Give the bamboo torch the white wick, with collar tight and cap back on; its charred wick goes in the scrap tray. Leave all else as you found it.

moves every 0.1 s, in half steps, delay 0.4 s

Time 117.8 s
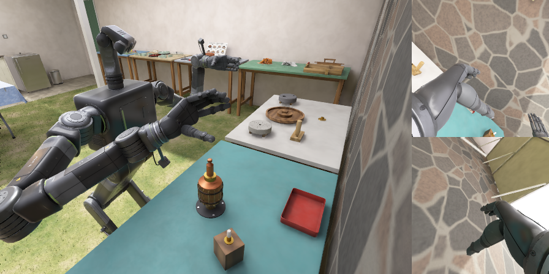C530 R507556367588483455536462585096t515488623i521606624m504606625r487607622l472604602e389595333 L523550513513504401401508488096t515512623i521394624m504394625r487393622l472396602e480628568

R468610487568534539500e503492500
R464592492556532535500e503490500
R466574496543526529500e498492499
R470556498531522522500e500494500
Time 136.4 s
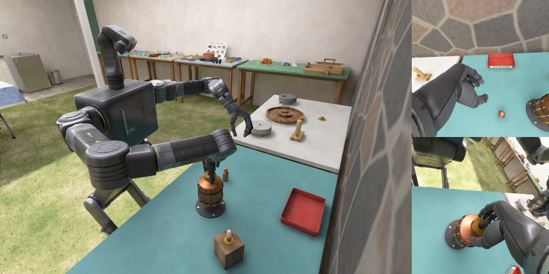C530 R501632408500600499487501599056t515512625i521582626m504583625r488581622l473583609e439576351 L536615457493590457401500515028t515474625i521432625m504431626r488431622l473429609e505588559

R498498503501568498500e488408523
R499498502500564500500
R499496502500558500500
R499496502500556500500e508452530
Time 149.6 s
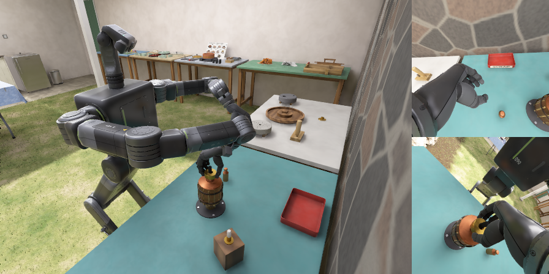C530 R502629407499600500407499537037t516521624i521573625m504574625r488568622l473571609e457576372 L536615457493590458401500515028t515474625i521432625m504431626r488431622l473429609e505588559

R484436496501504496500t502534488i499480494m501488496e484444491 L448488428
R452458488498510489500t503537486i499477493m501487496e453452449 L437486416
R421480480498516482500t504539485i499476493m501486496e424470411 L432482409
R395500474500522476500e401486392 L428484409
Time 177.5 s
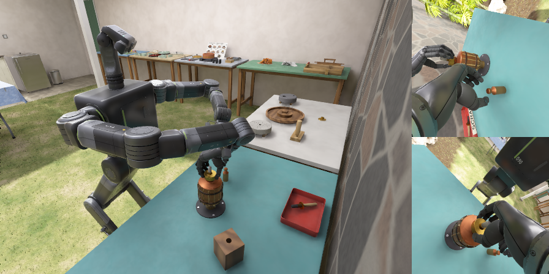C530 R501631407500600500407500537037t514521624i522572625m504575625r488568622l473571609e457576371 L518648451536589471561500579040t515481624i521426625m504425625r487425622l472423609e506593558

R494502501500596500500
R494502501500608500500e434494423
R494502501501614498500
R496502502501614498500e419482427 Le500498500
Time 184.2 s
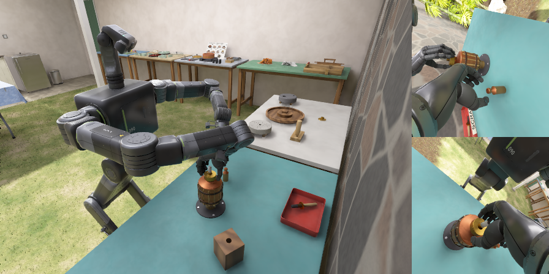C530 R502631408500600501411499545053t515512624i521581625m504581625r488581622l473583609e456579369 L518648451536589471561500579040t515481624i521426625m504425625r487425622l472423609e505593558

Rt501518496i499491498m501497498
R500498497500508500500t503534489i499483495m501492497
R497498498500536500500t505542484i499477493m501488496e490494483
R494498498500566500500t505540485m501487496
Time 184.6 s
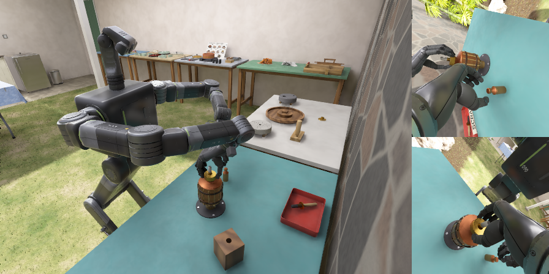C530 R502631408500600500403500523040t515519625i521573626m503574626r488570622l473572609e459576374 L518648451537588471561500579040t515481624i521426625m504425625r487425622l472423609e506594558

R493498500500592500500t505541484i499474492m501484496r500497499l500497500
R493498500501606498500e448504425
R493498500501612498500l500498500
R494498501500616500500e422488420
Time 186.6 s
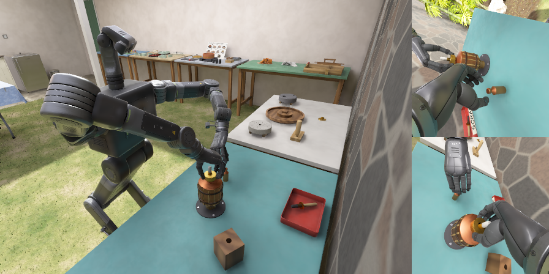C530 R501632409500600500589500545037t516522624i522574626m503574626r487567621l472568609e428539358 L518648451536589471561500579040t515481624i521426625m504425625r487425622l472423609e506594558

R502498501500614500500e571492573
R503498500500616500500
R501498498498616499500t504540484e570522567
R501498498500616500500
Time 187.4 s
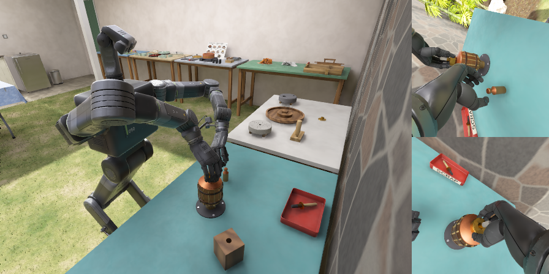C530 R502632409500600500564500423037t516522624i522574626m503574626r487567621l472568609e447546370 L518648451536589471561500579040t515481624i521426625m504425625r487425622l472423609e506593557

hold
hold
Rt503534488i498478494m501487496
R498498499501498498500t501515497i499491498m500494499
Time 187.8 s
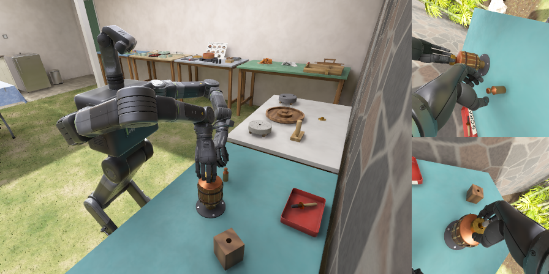C530 R502632409500600499503499400037t516522624i522574626m503574626r487567621l472568609e455552379 L518648451536589471561500579040t515481624i521426625m504425625r487425622l472423609e506593557

R498498499501494498500t500499500i500501500m499500500
R498498499500486500500t500499500m500501500r500501500l500501500
R497498500500462500500t500499500i500502500m500502500r500503500l500503500
R497498500500436500500t500499500i500502500m501503500r500504500l500504500
R494498501500412500500t500496500i500504500m500504500r500506500l500506500e462478453
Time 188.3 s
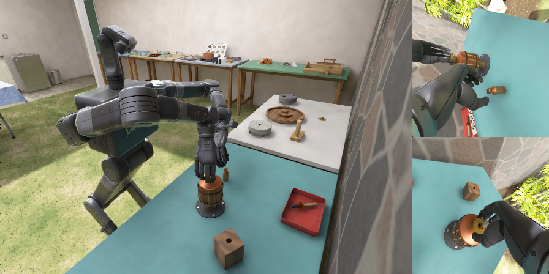C530 R502632409500600500496500400037t516521624i522573626m504574626r487567621l472568609e456552380 L518648451536589471562500579040t515481624i521426625m504425625r487425622l472423609e506593557

R494498501500396500500t499491499i500507499m500508499r500512500l501511500
R493498500500388500500i500504500m500505500e441486428
R493498500500388500500t500497500i499502500m500501500l500508500
R493498500501388498500e428506421
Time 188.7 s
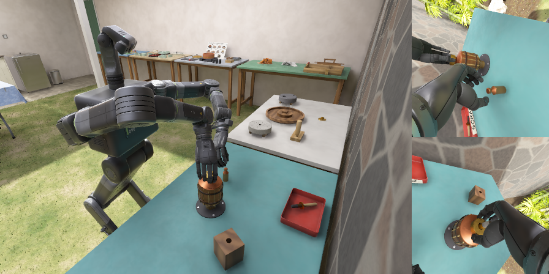C530 R503632409500600500521500402043t516518624i522576626m504577626r487569621l472571609e453551377 L518648451536589471561501579040t515481624i521426625m504425625r487425622l472423609e506593557

R496498499503390500500
R496498499502398501500e436512439
R495498497500408500500t500501500e450498464
R495498497500418500500
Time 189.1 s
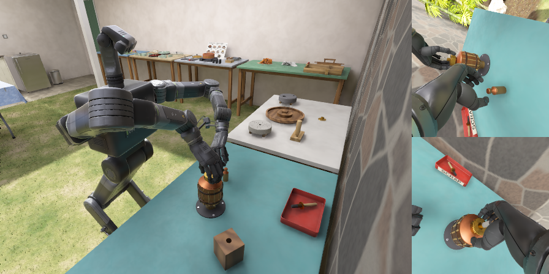C530 R502632409499600500576500435056t515511624i522582625m504583626r487580621l473581609e442548364 L518648451536589471562500579040t515481624i521426625m504425625r487425622l472423609e506593557

R497498498501428498500e477490491
R498496499501438498500e486516482
R500496497501442498500e489554467
R498500499500436500500e493596455
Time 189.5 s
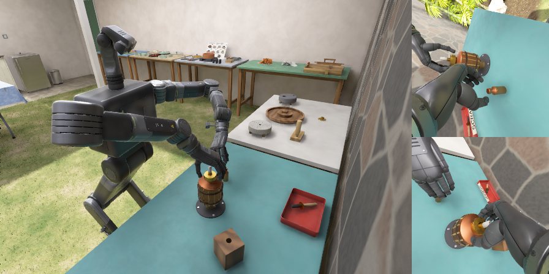C530 R501632409499600499599501510054t515512624i521581626m504581626r487581621l472584610e430550352 L518648451536589471561500579040t515481624i521426625m504425625r487425622l472423609e506593558

R498500496500432500500e499618460
R495498497500428500500e509620474
R496498495500418500500e525614496
R497500498500404500500
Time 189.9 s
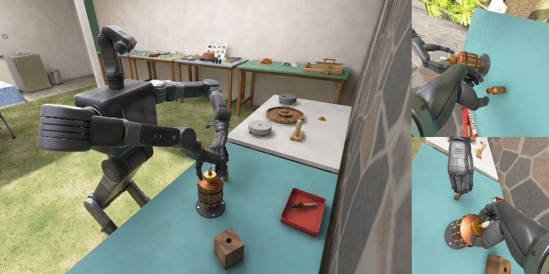C530 R501631409500600500585500553054t515513624i521581626m504581626r487581621l472584610e426553348 L518648451536589471561500579040t515481624i521426625m504425625r487425622l472423609e506593558

R498500499500392500500
R500496500501386498500
R498498499500386500500e583514567
R500498497500386500500e581494576
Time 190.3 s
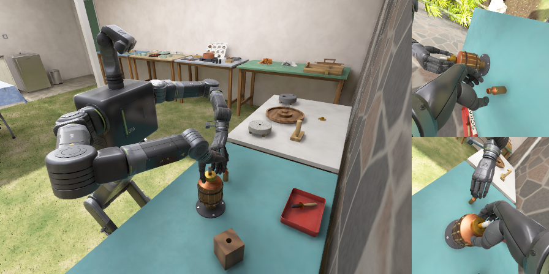C530 R501632408499600499549501587053t515513624i521581626m504581626r487581621l472584610e428576343 L518648451536589471561500579040t515481624i521426625m504425625r487425622l472423609e506594558

R500498497498386499500
R501498498498386499500e568484583
R500498500497394500500e559476579
R501498498496406499500e546456570
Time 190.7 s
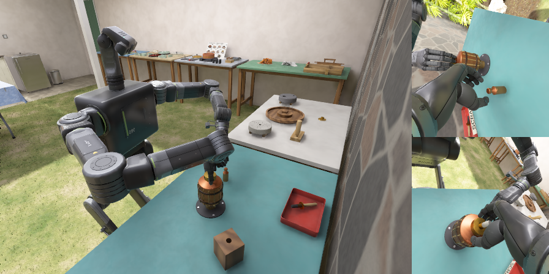C530 R501632408500600500476500597053t515513624i521581626m504581626r487581621l472584610e441584352 L518648451536589471561500579040t515481624i521426625m504425625r487425622l472423609e506594558

R500498497496432499500t500506500i500494499m500494499r500495500l500496500e528458550
R500494497498462499500t500511500i500489499m500488499r500489500l500490500
R498498496498486499500t500512500i500488500m500487500r500488500l500489500
R498500496498496499500t500511500i500489500m500490500r500490500l500490500
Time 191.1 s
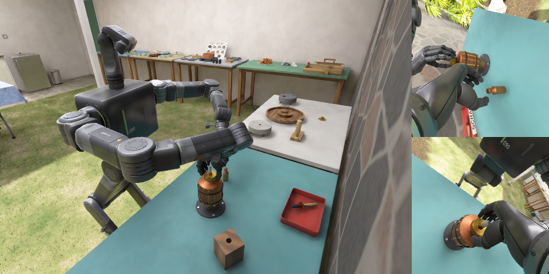C530 R501632408500600501415499553053t515513624i521581626m504581626r487581621l472584610e455582367 L518648451536589471561500579040t515481624i521426625m504425625r487425622l472423609e506593558

Rt501514497i500494499m501498499r500499500l500497500
Rt502530491i500487496m501494497
R500502497500518500500t504543482i499480493m501490495
R497500498500546500500t504540484i499478494m501488496e486502475
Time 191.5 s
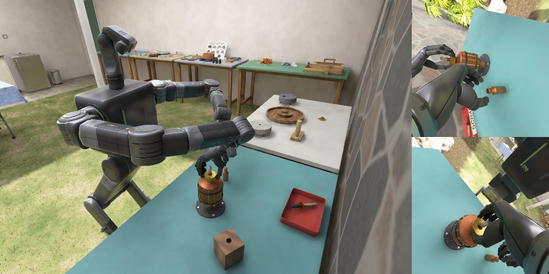C530 R502631408500600500403499523041t515519624i521575625m504574625r487574621l472577610e459576374 L518648451536589471562500579040t515481624i521426625m504425625r487425622l472423609e506593557

R493500500500574497500t505540484i499474493m501483495r500497500l500497500
R490500500500596497500e455496433
R493500500500606500500e445500426
R493500500500610500500
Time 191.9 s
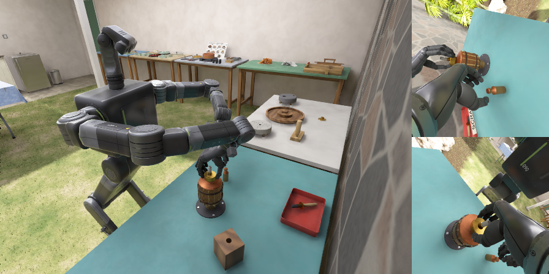C530 R502632407500600500403500526038t515522624i521575625m504575625r487570621l472572610e459577374 L518648451536589471561501579040t515481624i521426625m504425625r487425622l472423609e506594557

R494500501500612500500e423490422
R494500501501612498500
R494500501501612498500
R496500502500612497500e425456454
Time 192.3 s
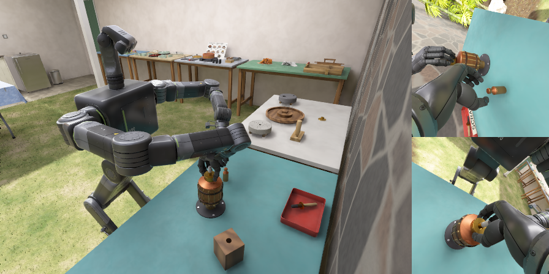C530 R501632407500600499435500576037t515522624i521574625m504575625r487567621l472569610e451576362 L518648451536588471562500579040t515481624i521426625m504425625r487425622l472423609e506594558

R496500502500606500500
R496500502501594498500
R499500502501584498500e477404515
R499500502498572499500
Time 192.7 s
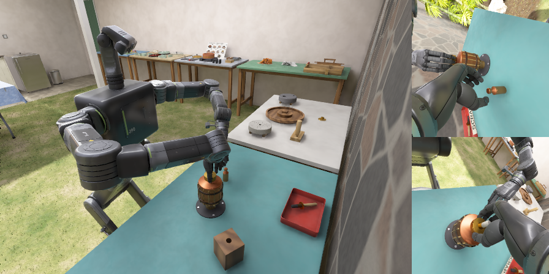C530 R501632408499600500506500600037t515522624i522574625m504575625r487567621l472569610e436574348 L518648451536589471561500579040t515481624i521426625m504425625r487425622l472423609e506594558

R499500502498558499500
R497500500500552500500
R497500500500548500500e510440544
R497502500499552502500e510486514
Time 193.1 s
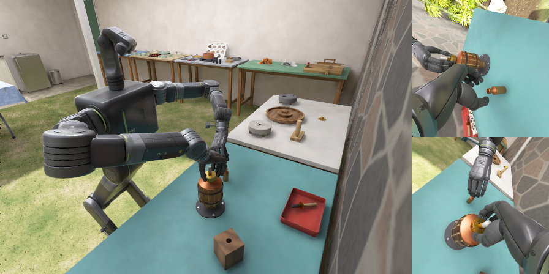C530 R501632408500600500567500574037t515522624i522574625m504575625r487567621l472569610e426559346 L518648451536589471561500579040t515481624i521426625m504425625r487425622l472423609e506594558

R497502500499564502500e512536484
R500500500500578500500e520566472
R500500500501590498500e536560491
R500500500500602500500
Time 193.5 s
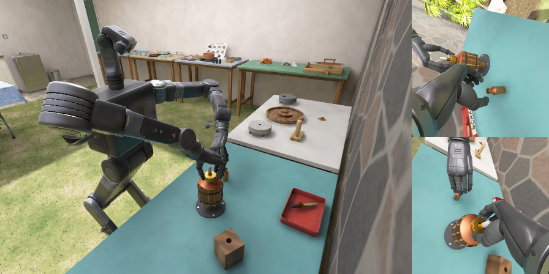C530 R501632409500600500588500548037t516522624i522574625m504575625r487567621l472569610e428541356 L518648451536589471561500579040t515481624i521426625m504425625r487425622l472423609e506594558

R503500500500608500500
R503500500500612500500e574494575
R501500498500614500500t505541483m500484495
R502500497499612502500e566504579
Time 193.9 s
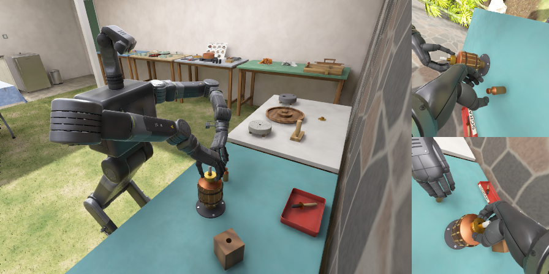C530 R501632409500600500600500496037t516522624i522574625m504575625r487567621l472569610e432550353 L518648451536589471561500579040t515481624i521426625m504425625r487425622l472423609e506593558

R501500496500606503500
R500500497500594503500
R498500496500578500500
R495500497500560500500t510541483i498476493e524514532
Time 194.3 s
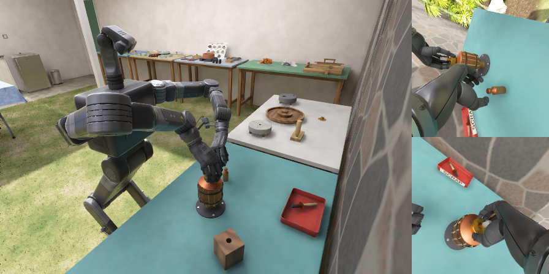C530 R502632409501600501571500430037t516522624i522574625m504575625r487567621l472569610e445550366 L518648451536589471561500579040t515481624i521426625m504425625r487425622l472423609e506594558

R494500495502540501500
R492498497500522503500t517539485i497479494r500495499
hold
Rt519538486i497480494m500484495
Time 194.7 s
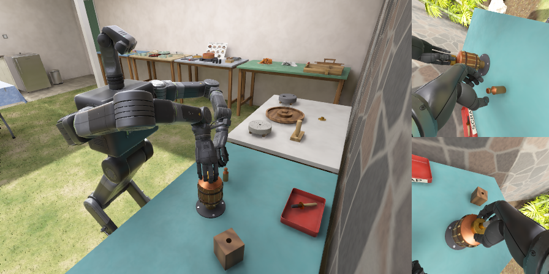C530 R503632409501600500514500401037t509522624i523572625m504575626r487567621l472569610e454553377 L518648451536589471561500579040t515481624i521426625m504425625r487425622l472423609e506594557

Rt520537486r501498500
Rt515529492i498485496m500488497r500499500
Rt503510498i499495499m500496499r500499500
Rt496500499i500501500m500501500r500501500l500501500
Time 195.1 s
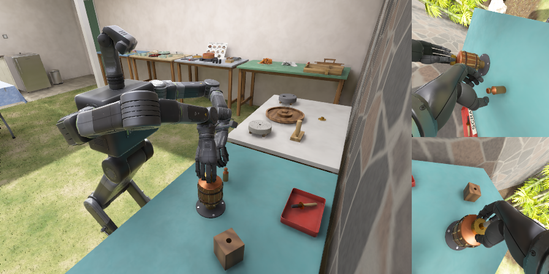C530 R503632409501600499497499400036t507522624i523572625m504575626r487566621l472569610e456554379 L518648451536589471561500579040t515481624i521426625m504425625r487425622l472423609e506593557

Rt496500499l500502500
Rt498499500i499502500m500502500r500503500l500503500
Rt499499500i500502500m500503500r500503500l500503500
Rt501495500i499505500m500506500r500508500l500507500
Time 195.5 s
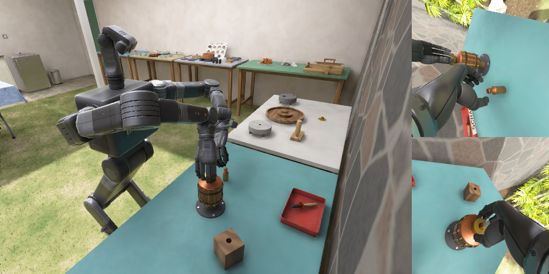C530 R503632409501600499498499400038t511521624i523572625m504575626r487566621l472569610e456554379 L518648451536589471562500579040t515481624i521426625m504425625r487425622l472423609e506593557

Rt504490500i499512500m500510500r500513500l500513500
Rt505492500i498510500m500508500r500513500l501510500
Rt505496501i499504500m500503500l500507499
Rm500498500l500503499
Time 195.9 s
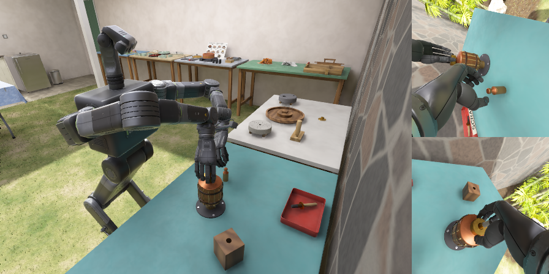C530 R502632408500600500496500400043t508518624i523575626m504578626r487568621l472571610e456554379 L518648451536589471562500579040t515481624i521426625m504425625r487425622l472423609e506593557

Ri500498500m500496500
Rt501501500l500501500
hold
R498496499t501501500 L497500498
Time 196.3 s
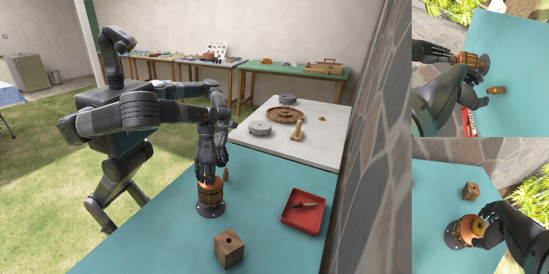C530 R502632408500600500496500400061t512510624i521585626m504587626r487582622l473583610e456555379 L518648451536589471561500579040t515481624i521426625m504425625r487425622l472423609e506593557

R498482499500494500500 L500516497
R498462499501488498500 L501534496
R497440498501480498500 L502552494
R495426494500476500500 L503558492
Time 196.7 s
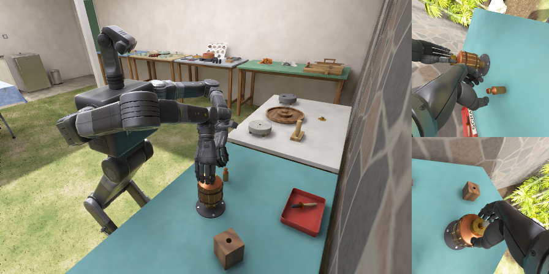C530 R502632408500600500496500400057t514511625i521583626m504583626r487583622l472585609e456555379 L518648451536589471561500579040t515481624i521426625m504425625r487425622l472423609e506593558

R492424477497472498500e460452476 L503554492
R491432454492470494500e448454463 L502544494t500496500i500503500m500503500r500503500l500503500
R486450426488470489500e438464446 L500524497t500494500i500505500m500505500r500506500l500505500
R483466404485472487500e429478431 Li500505500m500505500
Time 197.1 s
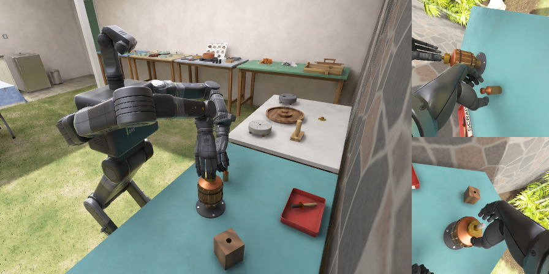C530 R502624408500600500506500400057t515511625i521583626m504583626r487583622l472585609e454551378 L519656450536589471561500579040t515481624i521426625m504425625r487425622l472423609e506596556

R481476393483472486500e420488426 L498498499t500495500i500505500m500505500r500506500l500505500
R482484391483472486500e418500426 Lt500496500i500505500m500505500r500506500l500505500
R484492392482470484500e412508427 Lt500496500i500505500m500505500r500506500l500505500
R482498391482470484500e406518428 L498496499t500496500i500505500m500505500r500506500l501505500
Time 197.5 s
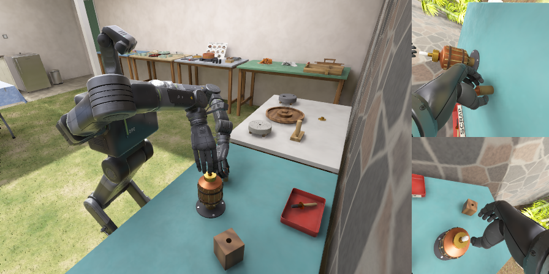C530 R501612398506600495526493404057t515511625i521583626m504583626r487583622l472585609e444542370 L519664449536589471561501579033t515477624i521429625m504428626r488429622l472427609e506600554

R481510393483472486500 Lt500495500i500505500m500506500r500506500l501506500
R481516396483472486500e401564422 Lt500498499i500501499m500501499l500506500
R484522402483474486500e404590424 Lt500493498i500502499m500501499
R484522410485476487500e406588440 Lt501492498i500502499
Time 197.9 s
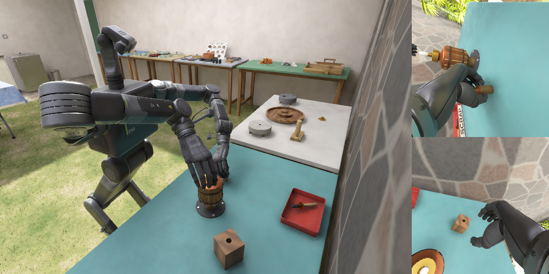C530 R498610375518597485543479412057t515511625i521583626m504583626r487583622l472585609e427541355 L519664449536589471561500579023t515472625i521435625m504434626r488436622l472432609e506600554

R486516431488482489500e424566462 Li500504499m500503499
R489510453491488491500e443552476
R496502478 Lt500493498m500504499
hold
